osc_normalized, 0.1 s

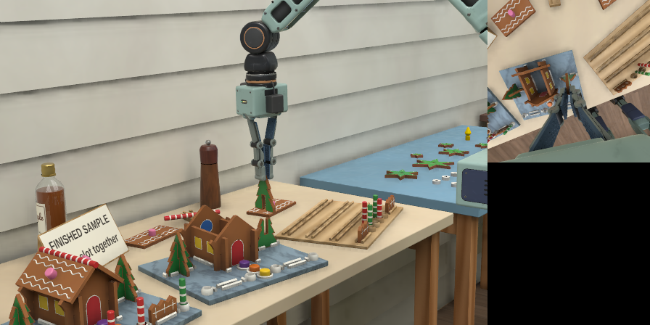R 536 143 184, 0 -1 -100, -22 -98 1, 7. Base. Camera -417 1389 549, 61 -76 -22, -78 -62 -3

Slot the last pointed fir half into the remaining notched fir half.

[-0.003, -0.001, -0.006, 0.003, -0.005, 0.002, 0.89, 0.000, 0.000, 0.000]
